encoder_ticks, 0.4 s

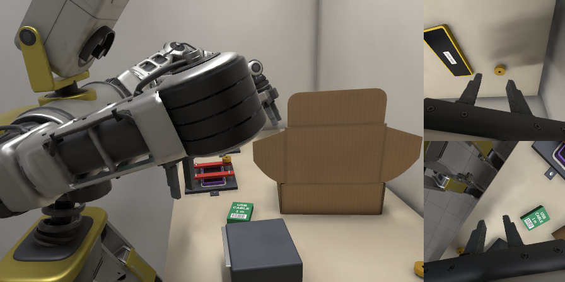R joints 108 18 -91 130 -74 83 -31, 240 -20 112, 0 0 -100, 62 79 0, 32. L joints -56 121 28 60 139 -54 -45, 538 518 74, 37 -17 -91, 40 92 0, 46. Torso joints 361. Base. Camera 333 -579 423, -4 94 -35, 100 1 -9
3274,2249,1011,3527,1205,2988,1698,32,1407,3422,2372,2731,3632,1428,1537,46,361,0,0,2048

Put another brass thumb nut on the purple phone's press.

3274,2249,1011,3527,1205,2988,1698,32,1416,3425,2327,2775,3602,1528,1691,46,361,0,0,2048
